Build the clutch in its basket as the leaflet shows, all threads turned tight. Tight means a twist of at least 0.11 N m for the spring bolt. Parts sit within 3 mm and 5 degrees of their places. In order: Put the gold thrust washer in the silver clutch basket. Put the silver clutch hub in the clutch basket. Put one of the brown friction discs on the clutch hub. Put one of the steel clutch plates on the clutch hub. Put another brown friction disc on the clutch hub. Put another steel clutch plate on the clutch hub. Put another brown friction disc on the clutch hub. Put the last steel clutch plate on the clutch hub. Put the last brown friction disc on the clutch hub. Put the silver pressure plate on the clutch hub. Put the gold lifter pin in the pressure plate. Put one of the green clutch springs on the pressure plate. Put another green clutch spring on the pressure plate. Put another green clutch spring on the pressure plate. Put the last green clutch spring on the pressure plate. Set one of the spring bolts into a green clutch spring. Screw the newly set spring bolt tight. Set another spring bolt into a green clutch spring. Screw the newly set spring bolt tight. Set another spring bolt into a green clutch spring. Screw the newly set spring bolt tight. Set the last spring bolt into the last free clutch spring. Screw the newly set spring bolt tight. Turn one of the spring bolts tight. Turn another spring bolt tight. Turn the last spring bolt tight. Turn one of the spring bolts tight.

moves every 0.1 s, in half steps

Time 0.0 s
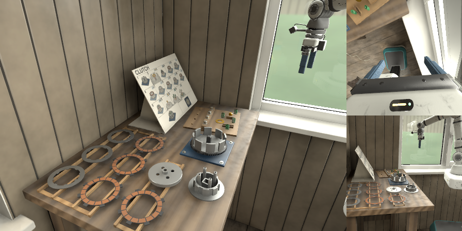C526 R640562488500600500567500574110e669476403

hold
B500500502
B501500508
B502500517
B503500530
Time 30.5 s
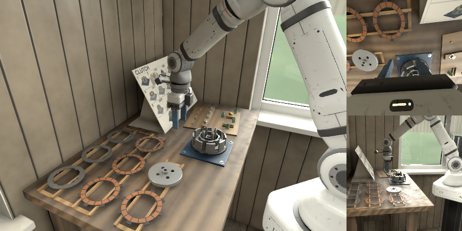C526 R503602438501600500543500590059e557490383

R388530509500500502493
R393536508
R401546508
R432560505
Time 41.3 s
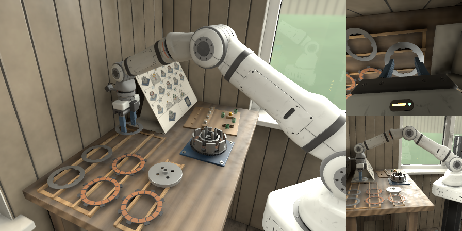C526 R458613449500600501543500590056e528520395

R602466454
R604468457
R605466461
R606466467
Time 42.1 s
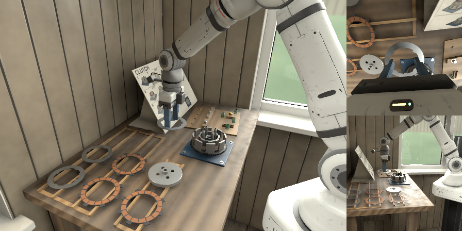C526 R501599436500600501543500590056e557489381

R609468496
R610468498
R610474500
R606486502
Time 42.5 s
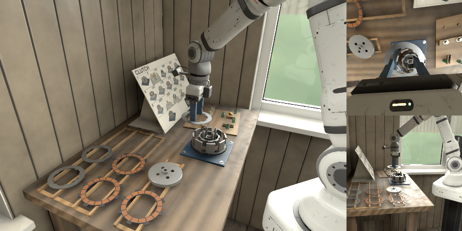C526 R524593436500600500543500590056e571481374

R575532502
R538576501
R512596502
R502582502
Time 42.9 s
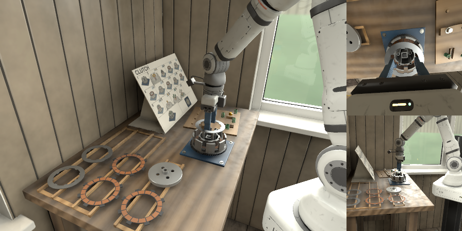C526 R534604436500600500543500590056e572482378

R500548500
R500520500
R500504500
hold
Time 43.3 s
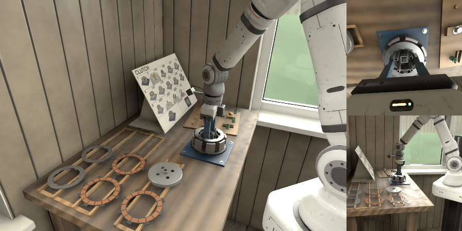C526 R534611436500600500543500590056e570485382

hold
hold
hold
R500504500500498500500
R498508500
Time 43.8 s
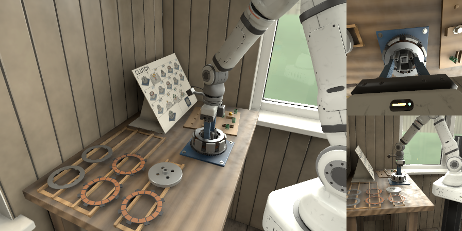C526 R534612436500600500542500591056e570485382

R498508500
hold
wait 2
R500498500
R502496500
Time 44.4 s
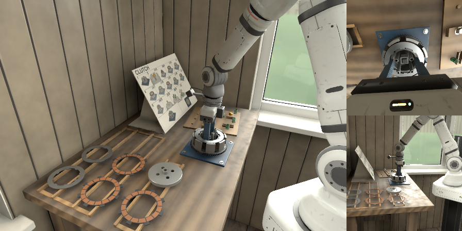C526 R534613436500600500542500591056e569485382

R502498500
hold
R500502500
hold
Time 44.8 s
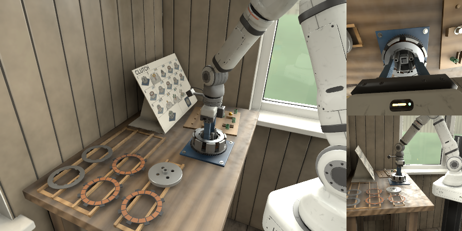C526 R534612436500600500542500591056e569485382

hold
hold
R500500500500500502490
hold
hold
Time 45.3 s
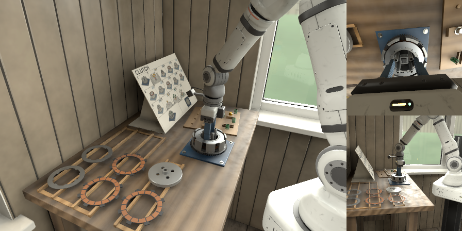C526 R534613436499600500542500591052e570485382

hold
hold
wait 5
R500470500
R496440499
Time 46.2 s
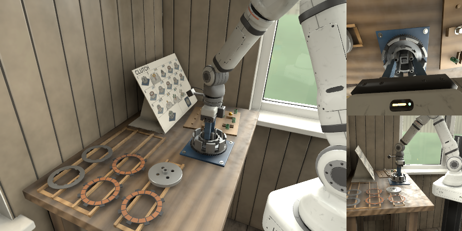C526 R534611436499600500542500591046e570484381

R481418492
R460422484498500498503
R428456472
R405494464500500500500
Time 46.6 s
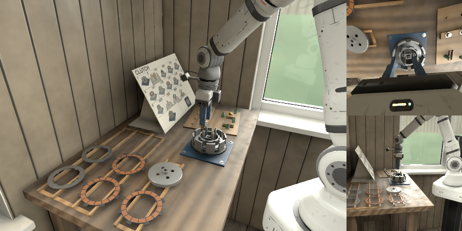C526 R527597433500600500542500591047e572481374

R392520459
R390524459
R390522459
R390522459
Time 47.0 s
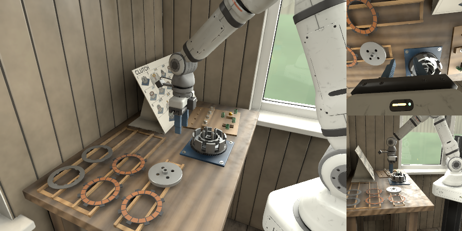C526 R505601424500600500542500591049e560485374

R390522459
R390522459
R389522461
R389524461500500502503
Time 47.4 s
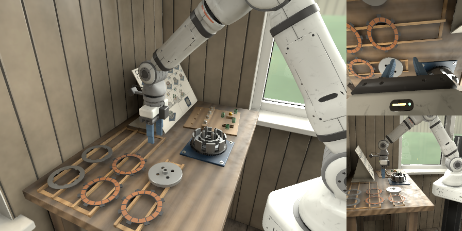C526 R482605415500600500542500591049e546492374

R394530460
R403538463
R433554475
R466564487
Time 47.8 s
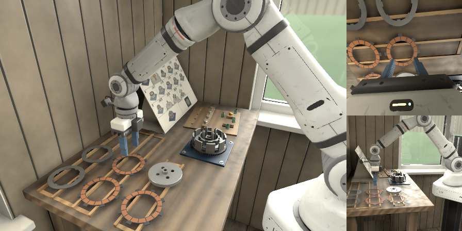C526 R463613408500600500542500591052e533501374

R489548496
R498522500
hold
R502502500
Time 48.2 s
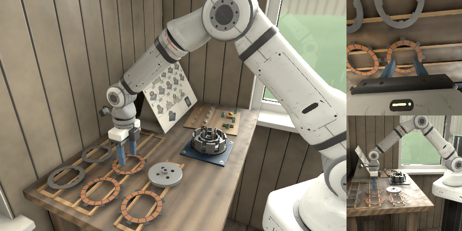C526 R462620407500600500542500591052e530505375

hold
hold
hold
R500512500
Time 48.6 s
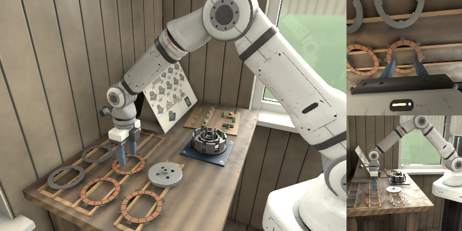C526 R462620407500600500542500591052e530505375

R500524500498502500500
R500530498
R500524500500502500512
R502514500
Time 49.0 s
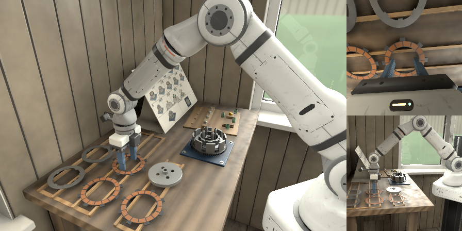C526 R462626407500600500543500590053e528507376

hold
R500500500
hold
hold
hold
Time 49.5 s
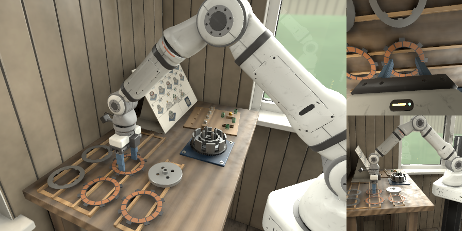C526 R462626407500600500543500590061e527507376

R504474501
R513448505
R542434516
R570440528
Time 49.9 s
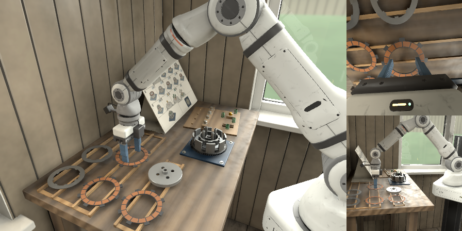C526 R467616409500600500543500590061e532502375

R589450535
R597458537
R601462537
R601462537
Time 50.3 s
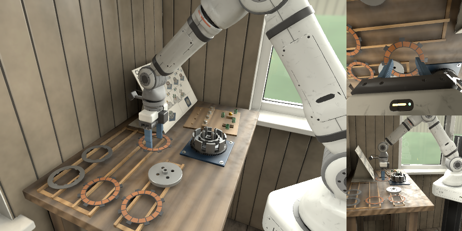C526 R484609416499600499544501590061e546492376

R599462537
R599464537
R599464537
R601462537
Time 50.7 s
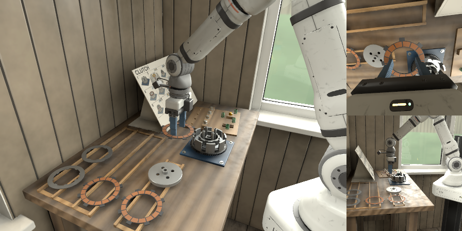C526 R507600425499600499543501590061e560485375

R599462537
R599464537
R598468539
R595480536
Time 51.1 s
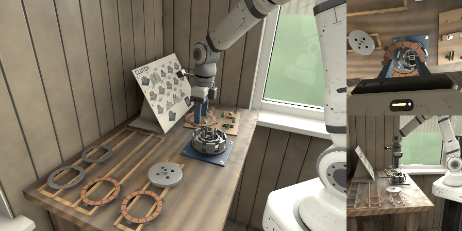C526 R527593433499600499543501590061e572481372

R569526525
R538574515
R513592507
R504578503
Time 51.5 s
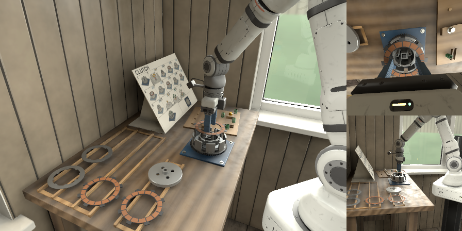C526 R534604436500600499543501590061e572483378

R500546498
R498522500
hold
hold
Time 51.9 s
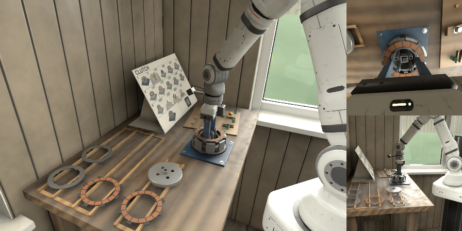C526 R534611436500600499543501590061e570485382

hold
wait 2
R500506500
R500512500
R500510500
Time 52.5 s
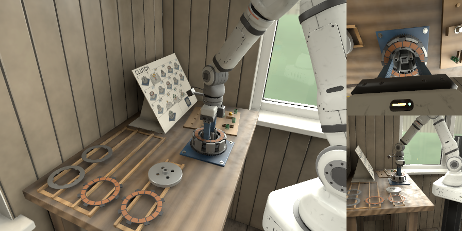C526 R534612436500600499543501590061e570485382

hold
hold
R500500500500500500490
hold
hold
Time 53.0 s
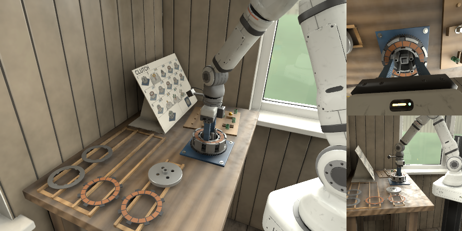C526 R534613436500600499543501590053e569485383

hold
hold
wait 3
R500474500
R498444500
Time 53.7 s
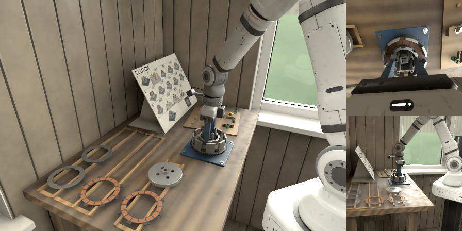C526 R534611436500600499543501590051e570485382

R490416498
R474412495
R440442493
R410482491
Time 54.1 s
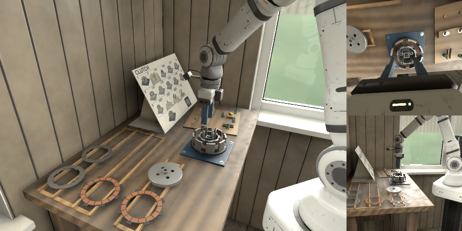C526 R531596435499600500543500590051e573481374

R390510489
R388516489
R391516485
R390518487
